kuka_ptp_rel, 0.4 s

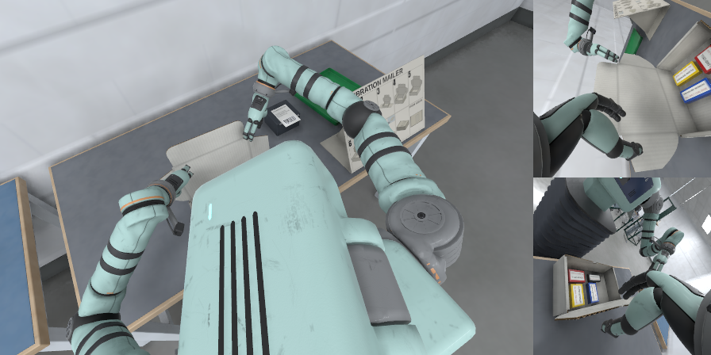R joints 76 42 -49 55 157 -119 -59, 554 -157 258, 8 19 -98, -59 80 11, 50, tips 13 8 105, 17 70 105, 4 70 105. L joints 42 36 -25 129 68 -105 28, 475 111 266, 47 17 -87, -53 84 -13, 50, tips 13 -8 104, 17 -70 105, 3 -71 105. Torso joints 282. Base. Camera 42 44 842, 49 -22 -84, -47 -88 -5

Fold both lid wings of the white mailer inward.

R: PTP_REL {A1 0.08, A2 -0.16, A3 -0.09, A4 -0.36, A5 0.03, A6 -0.06, A7 -0.13}
R: GRIP(49.4)
L: PTP_REL {A1 3.17, A2 3.84, A3 3.89, A4 -14.19, A5 22.07, A6 9.92, A7 -29.25}
L: GRIP(49.9)
